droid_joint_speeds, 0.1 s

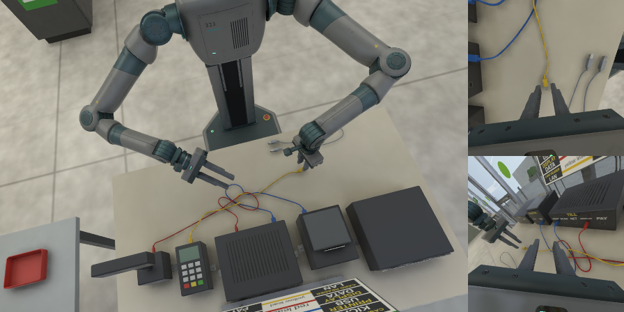R joints 34 56 -52 121 64 -30 41, 587 -136 1003, 50 75 -44, 41 -65 -64, 36. L joints 76 38 -94 107 76 -81 -4, 562 176 910, 0 0 -100, -96 -27 0, 26. Torso joints 803. Base. Camera 952 -88 2010, -42 0 -91, 22 97 -10

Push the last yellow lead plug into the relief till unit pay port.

[0.00, 0.00, 0.00, -0.01, 0.01, 0.01, -0.01, 0.72, -0.12, 0.03, -0.03, -0.06, -0.11, 0.10, -0.06, 0.80, 0.000, 0.000, 0.000, 0.00]
